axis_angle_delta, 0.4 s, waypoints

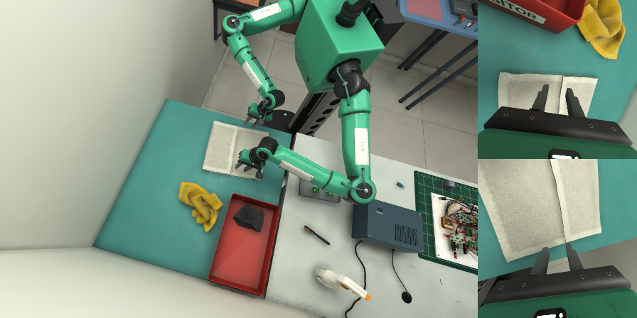R 436 176 88, 36 -5 -93, 85 -39 35, 35. L 534 396 88, 38 -2 -92, 85 -40 36, 35. Base. Camera 709 688 1020, -17 -33 -93, -97 23 10

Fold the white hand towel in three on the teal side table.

right position: -9.5 3.4 -2.7; rotation: 0.18 0.98 0.05 21.3
left position: -9.4 3.5 -2.6; rotation: 0.55 0.83 0.08 20.8
base: 0.0 0.0 0.0
